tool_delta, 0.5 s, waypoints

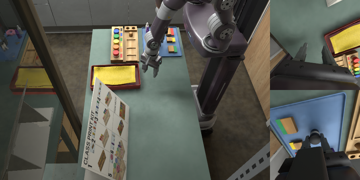R 155 1072 1176, -1 100 0, -100 -1 -4, 36. L 79 950 800, 1 100 0, -84 1 55, 50. Base. Camera 1120, 0 81 58, 100 0 0

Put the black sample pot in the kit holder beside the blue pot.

R498506453500500500497 L500500500 B500500500
